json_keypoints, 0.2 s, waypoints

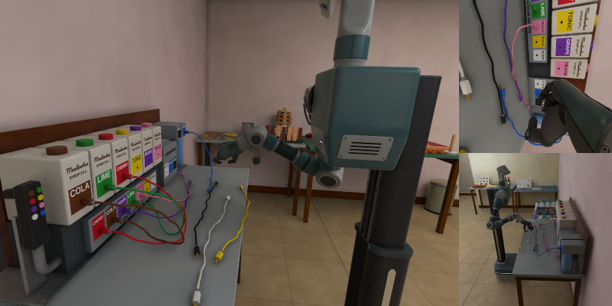R 401 -430 978, 26 -66 -70, 93 36 0, 17, tips 17 25 107, 17 69 108, 6 44 74, -10 40 66, -22 39 59. Base. Camera 261 660 1290, 10 -97 -23, -99 -11 3
{"arm": {"points": [369.8, -350.4, 1062.0, 383.6, -436.5, 977.7, 417.8, -423.4, 977.9], "thumb": [17.0, 24.9, 106.8], "index": [16.9, 69.5, 107.6], "middle": [6.3, 43.6, 74.2], "ring": [-10.0, 40.4, 65.6], "little": [-21.7, 39.2, 59.2]}, "base": [0.0, 0.0, 0.000]}

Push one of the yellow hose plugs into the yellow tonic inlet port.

{"arm": {"points": [363.3, -358.7, 1057.5, 372.3, -445.9, 973.5, 407.3, -434.2, 973.3], "thumb": [17.0, 24.8, 106.8], "index": [16.5, 69.4, 107.5], "middle": [6.3, 43.6, 73.6], "ring": [-10.0, 40.4, 65.7], "little": [-21.4, 39.3, 59.2]}, "base": [0.1, 0.0, 0.000]}
